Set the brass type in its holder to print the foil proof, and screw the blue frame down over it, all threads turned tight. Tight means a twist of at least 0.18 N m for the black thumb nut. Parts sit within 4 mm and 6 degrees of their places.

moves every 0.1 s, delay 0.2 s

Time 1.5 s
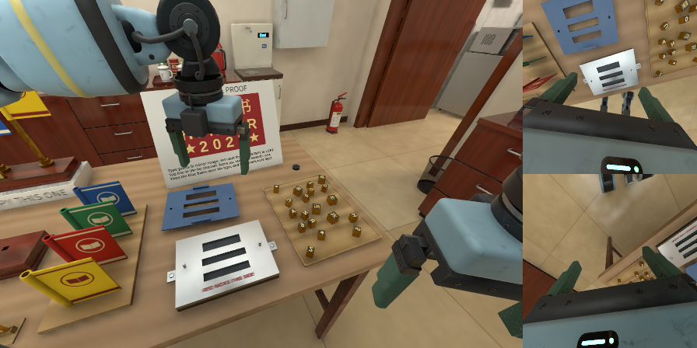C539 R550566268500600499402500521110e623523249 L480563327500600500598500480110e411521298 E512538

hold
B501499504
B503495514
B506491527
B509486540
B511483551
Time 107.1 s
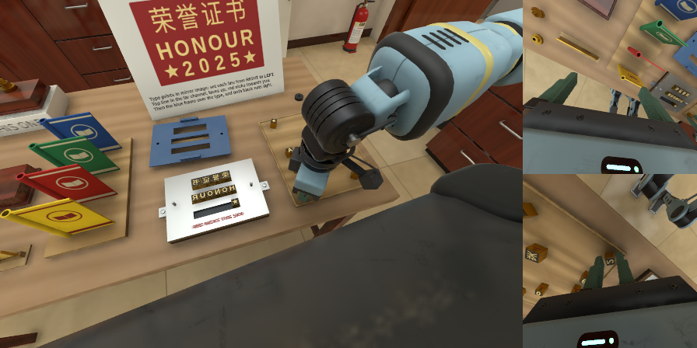C559 R528607297500600500460500408023e601534314 L394556273500600500585500553110e369523204 E480558

R501501500500500500500
hold
R500499500
R500492500500500500495
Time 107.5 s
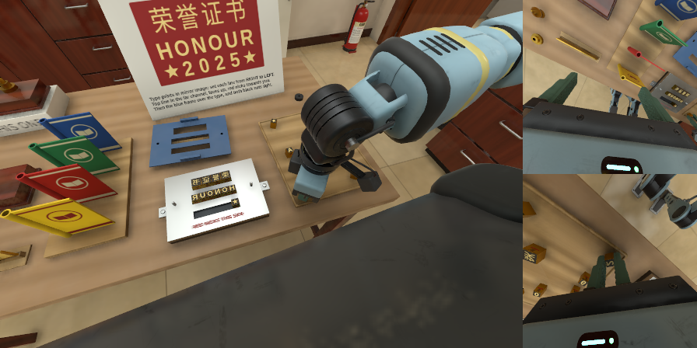C559 R528607297500600501461501408015e601534314 L394556273500600500585500553110e369523204 E480558

R500483500500501500500
R498478499500503500500e501486498
R495478499500507500500e497484499
R487485498500520500500e486489504
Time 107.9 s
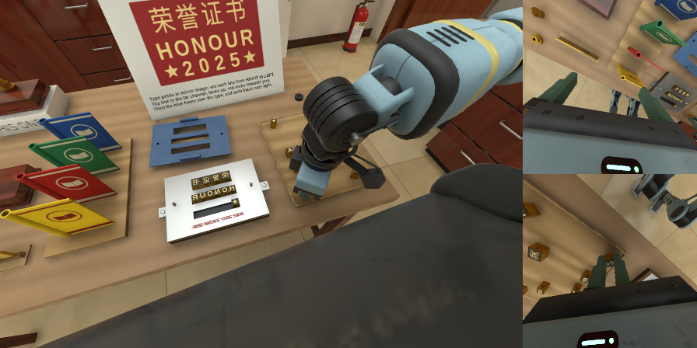C559 R528602297500600500459500409015e601531313 L394556273500600500585500553110e369523204 E480558

R479492496499533500500e477493508
R475497495500540500500e470493509
R473500494500543501500e470494508
R472499494500545501500e470493507
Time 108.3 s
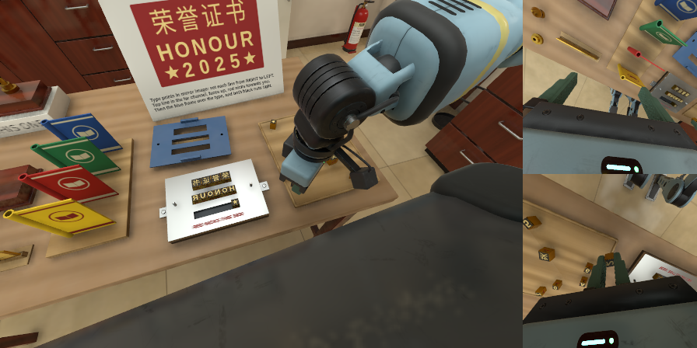C559 R520597296501600500424501435015e592527316 L394557273500600500585500553110e369523204 E480558

R473499495500545501500e469494505
R473501495500545501500e470496504
R473500494500545501500e469495502
R472499494500545501500e470493501
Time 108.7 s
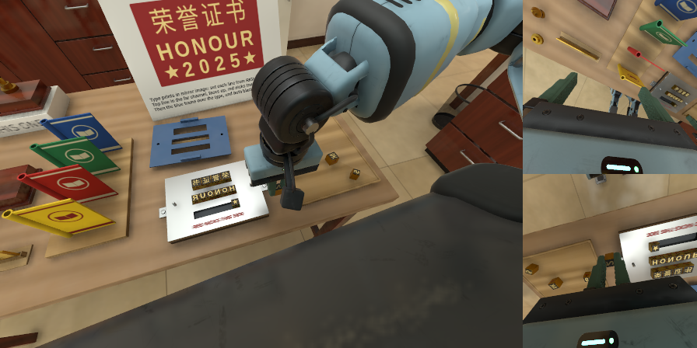C559 R509597294501600500401501490015e578524318 L394556273500600500585500553110e369523204 E480558

R473500495500545501500e471495500
R473500495500544501500e472496499
R473500494500544501500e470496497
R474500495500542500500e471496496
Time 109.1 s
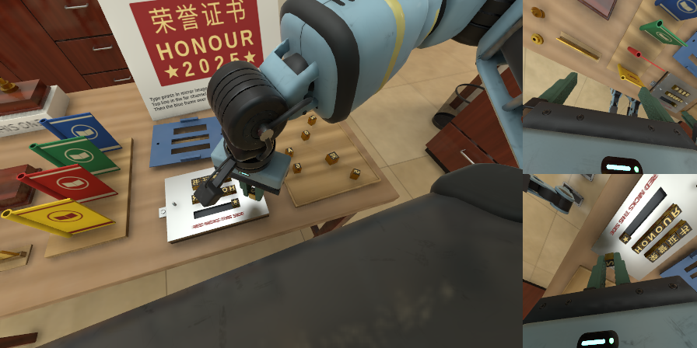C559 R497597292500600500417500555015e564522318 L394556273500600500585500553110e369523204 E480558

R477501496500538500500e476496496
R484505497500528501500
R490508498500517501500
R496510499500508501500
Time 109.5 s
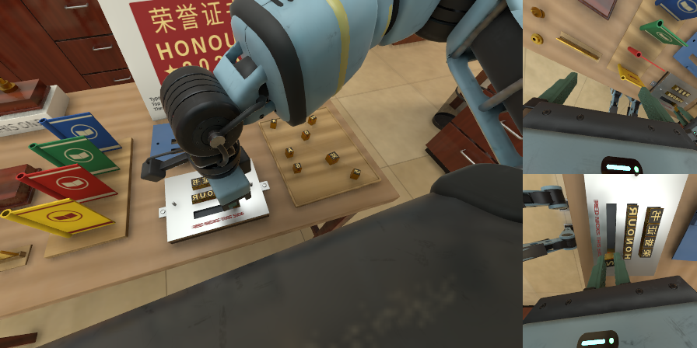C559 R487597289501600500462500593015e554520317 L394556273500600500585500553110e369523204 E480558

R499509500
R500506500
R500503500500500500500
R500502500
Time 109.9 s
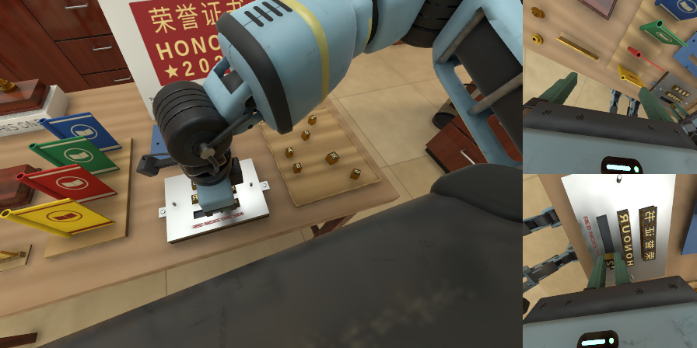C559 R485601289500600500473500596015e552522317 L394556273500600500585500553110e369523204 E480558

hold
hold
hold
hold
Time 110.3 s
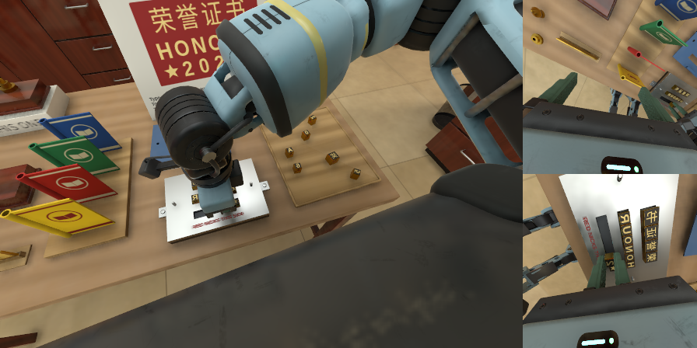C559 R485602289500600500473500596015e552523317 L394556273500600500585500553110e369523204 E480558

R502501501
R503503503
R503506502500501500500
R501507501
R500506500
R500504500
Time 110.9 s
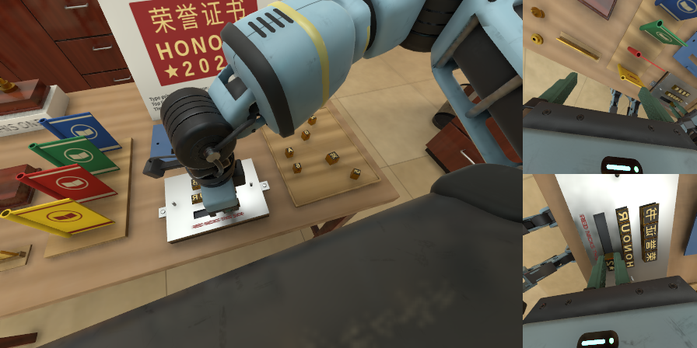C559 R486604290500600500473500596015e553524317 L394556273500600500585500553110e369523204 E480558

R500502500
R500501500
hold
hold
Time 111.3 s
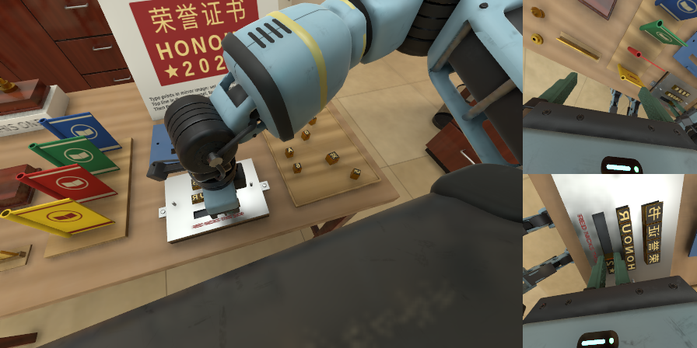C559 R486605290500600500473500596015e552525318 L394556273500600500585500553110e369523204 E480558

R500500500
hold
hold
R500500500500500500510
R500500500500500500508
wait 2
R500497500
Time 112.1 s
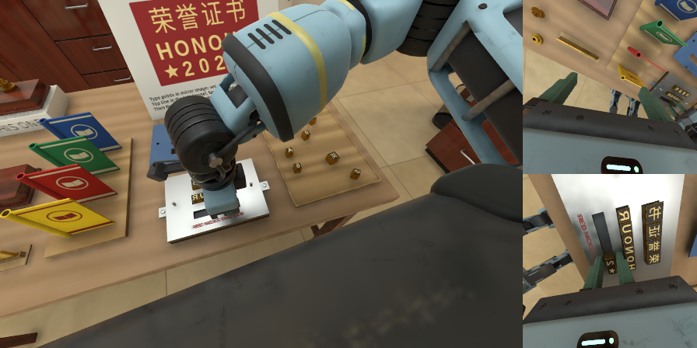C559 R486605290500600500473500596023e552525318 L394556273500600500585500553110e369523204 E480558

R500490500
R503486503
R507487507500499500500
R515491517500498500500
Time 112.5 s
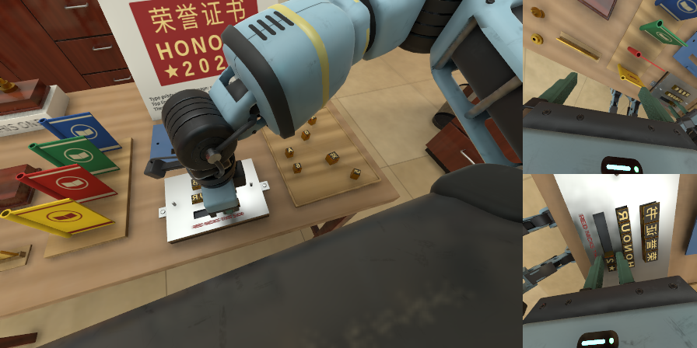C559 R486602290500600501473499596023e554523317 L394556273500600500585500553110e369523204 E480558

R526496529500497499500e534497503
R535499538500497499500e544498502
R538499542500497500500
R540499543500496500500
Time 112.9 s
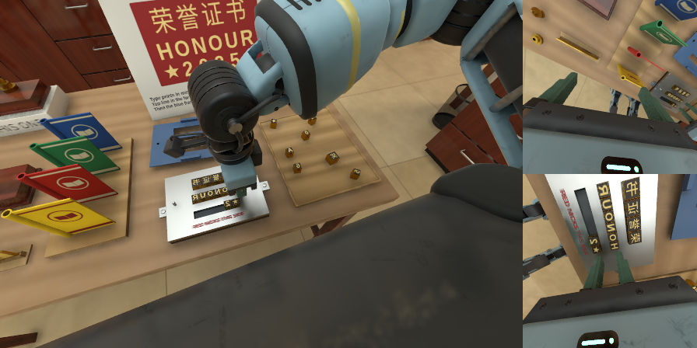C559 R497600302500600500470500595023e568522318 L394556273500600500585500553110e369523204 E480558

R540499544500496500500
R540499544500496499500
R540499544500496499500e537503491
R539499542500496499500
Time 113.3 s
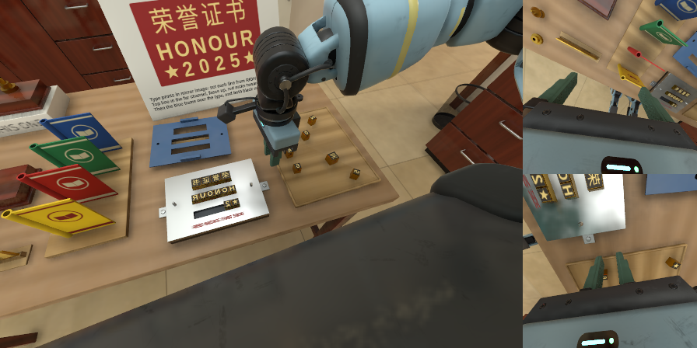C559 R514599321500600500464500593023e589525317 L394556273500600500585500553110e369523204 E480558

R536499540501497500500
R530501533501497500500
R521503523
R511505513500499499500
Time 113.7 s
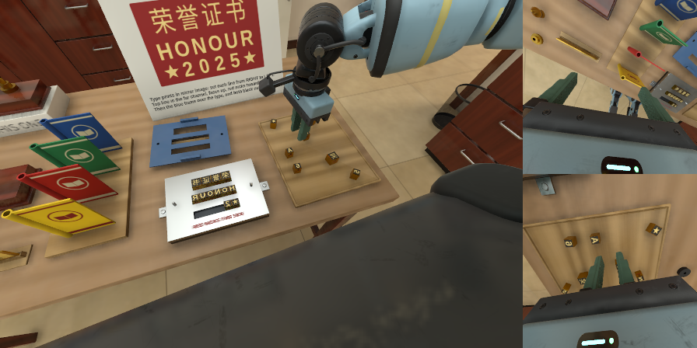C559 R530599338500600500459500591023e601528313 L394556273500600500585500553110e369523204 E480558

R504506505
R501505501
hold
R500501500
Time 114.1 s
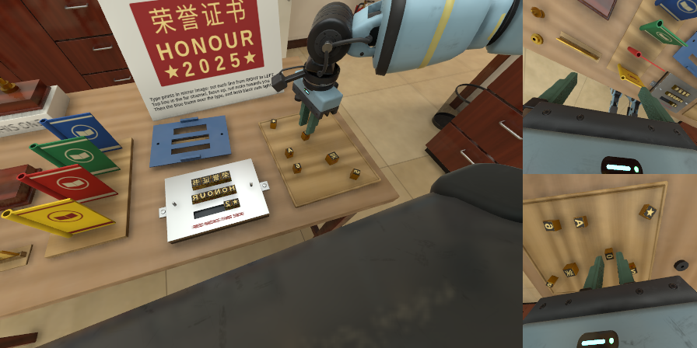C559 R533601341500600500458500591023e602529313 L394557273500600500585500553110e369523204 E480558

R500501500
hold
hold
hold
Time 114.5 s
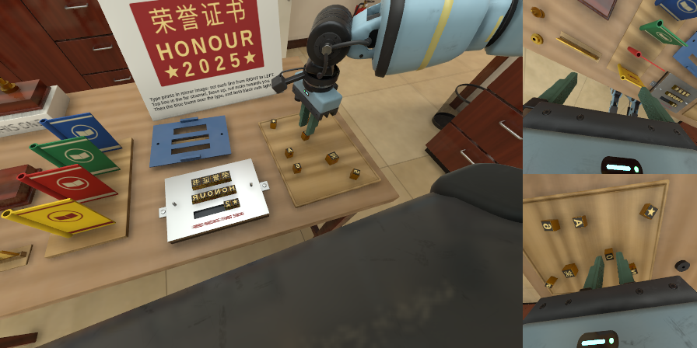C559 R533602341500600500458500591023e602530313 L394556273500600500585500553110e369523204 E480558

hold
R500506500500501500500
R500511499
R501513499500501500500
R500512500
R500508500
